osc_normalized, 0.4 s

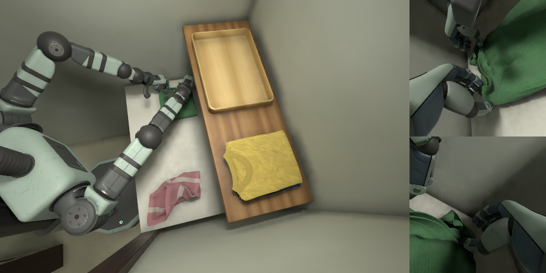R 738 21 36, 26 14 -96, 84 45 29, 32, tips 13 17 104, 18 61 105, 3 61 105, -11 62 102. L 623 96 31, 5 -1 -100, -97 25 -5, 32, tips 13 -17 104, 18 -62 105, 3 -61 105, -11 -61 102. Base. Camera 301 -398 965, 30 15 -94, 69 -72 10

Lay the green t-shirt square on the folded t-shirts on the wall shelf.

[0.021, 0.016, 0.056, 0.001, -0.015, 0.000, 0.21, 0.000, 0.000, 0.000, 0.000, 0.000, 0.000, 0.000, 0.000, 0.000, 0.000, 0.000, 0.000, 0.002, 0.019, 0.059, 0.000, 0.000, 0.000, 0.22, 0.000, 0.000, 0.000, 0.000, 0.000, 0.000, 0.000, 0.000, 0.000, 0.000, 0.000, 0.000, 0.000, 0.000, 0.000]
